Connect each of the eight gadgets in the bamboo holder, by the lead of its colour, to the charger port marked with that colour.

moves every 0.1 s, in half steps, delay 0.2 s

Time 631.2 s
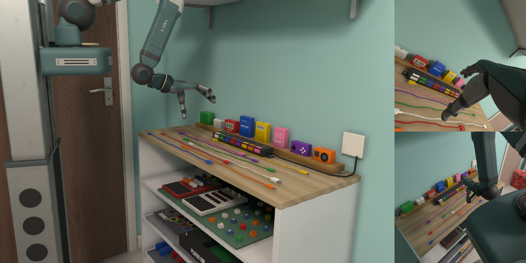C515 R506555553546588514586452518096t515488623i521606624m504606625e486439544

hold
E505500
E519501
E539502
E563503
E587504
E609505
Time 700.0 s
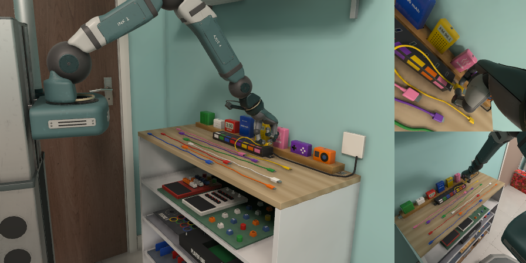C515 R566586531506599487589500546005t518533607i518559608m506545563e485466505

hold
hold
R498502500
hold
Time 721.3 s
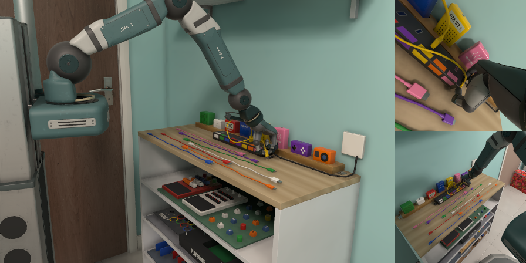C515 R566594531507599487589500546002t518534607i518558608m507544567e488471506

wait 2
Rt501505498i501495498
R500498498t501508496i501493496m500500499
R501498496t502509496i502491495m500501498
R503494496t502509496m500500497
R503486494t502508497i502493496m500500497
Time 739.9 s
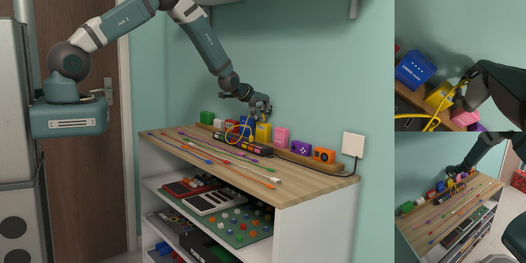C515 R570569566534593510580466550002t517534607i518557608m507545563e479464516

hold
hold
hold
R500502498
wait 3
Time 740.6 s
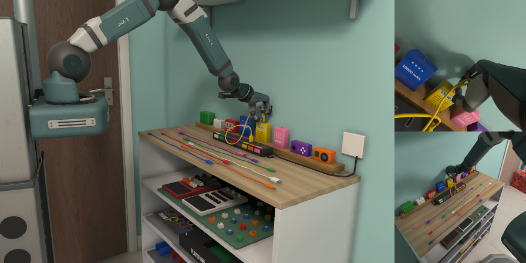C515 R570569566534593510580466550002t518534607i518557608m507545563e479464516

R500496500
R500492500
R500492500
hold
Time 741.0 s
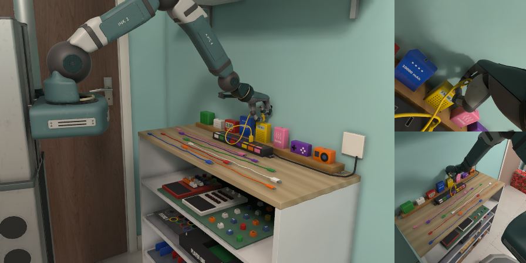C515 R570569566534594510580466550002t518534607i518557608m507545563e479463516

R498498502
R495500505
hold
R498504502
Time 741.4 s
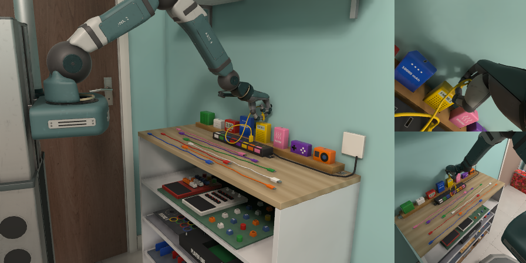C515 R569568566534594510579466550002t518534607i518557608m507545563e478463516

R500504500
R500504500
R500504500500500500500
R500504500
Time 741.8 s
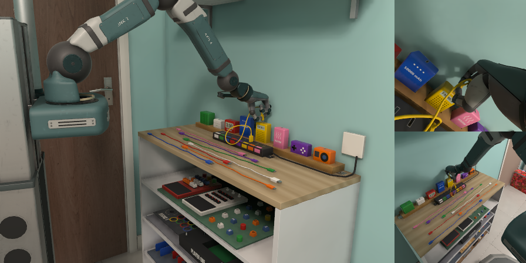C515 R569569566534594510579466550002t518534607i518557608m507545563e478463517

hold
R500502500
hold
Rt501507497
Rt501508496i502493496
Rt501509495i502492495
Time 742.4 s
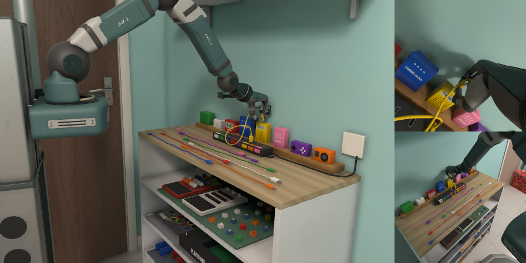C515 R569569566534594510579466550002t517534607i518557608m507545563e479463517

Rt501511494i502490494
R500496500t501512494i501489493
R500492500i502488493
R500492500t501511495i502490495
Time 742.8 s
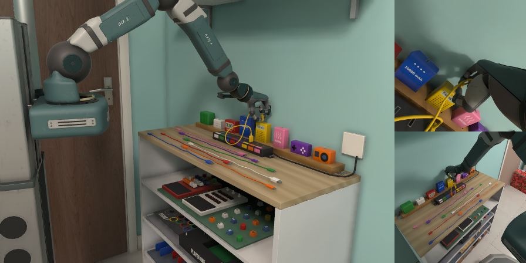C515 R569569566534594510579466550002t517534606i518557608m507545563e478463517

R500496498t501507497i501493497
R505498497t501506498i500494497
R507500493498500500500
R505502495
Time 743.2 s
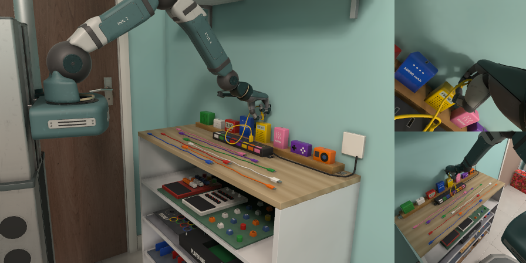C515 R569568566534594510579466550002t517535606i518557608m507545563e478463516

R503504496t501506497
hold
R500504500
R500504500
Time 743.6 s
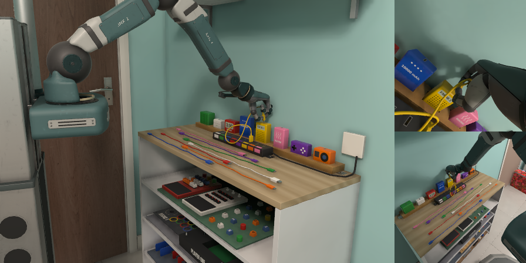C515 R570569565534594509579466550002t517534606i518557608m507545563e479463516

R500506500
hold
hold
Rt501508497i501492496
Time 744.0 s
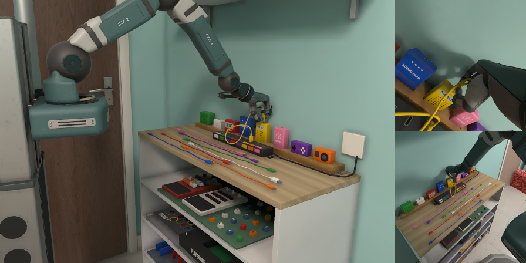C515 R570569565534593509579466550002t517535606i518557608m507545563e479464516

Rt501509496i502491495
Rt501510495i502490494
Rt501511495i502489494
Rt502512494i502488493
hold
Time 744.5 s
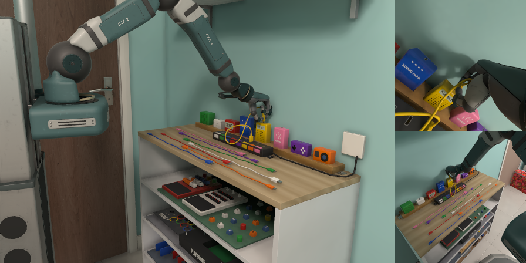C515 R570569565534594509579466550002t517535606i518557608m507545563e479464516

R500496500
R500492500
R502492500t501511495i502490494
R500496500t501507497i501493496
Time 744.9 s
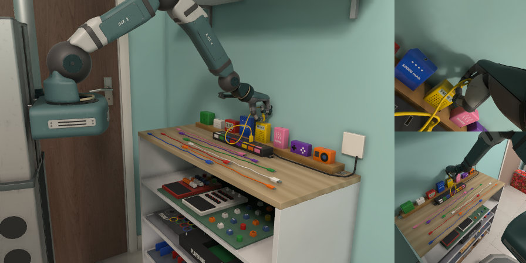C515 R570569565534594509579466550002t517535606i518557608m507545563e479463516

R495498503502500500500t501506497i501494497
R493500507
R495502505
hold
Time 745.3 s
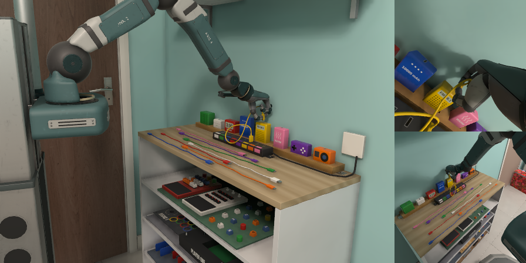C515 R569568566534594510579466550002t517534606i518557608m507545563e478463516

R500504502
R500504502
R500504500
R500504500
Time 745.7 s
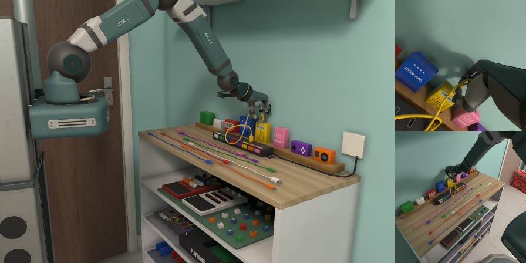C515 R569569567534594510579466550002t517534606i518557608m507545563e478463517

hold
hold
hold
R500496498
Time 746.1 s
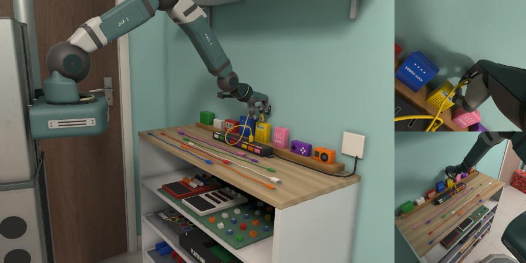C515 R569569567534594510579466550002t517534606i518557608m507545563e479463517

R500488498t501508497i502492496
Rt501506498i501494497
hold
R506500491t501506497
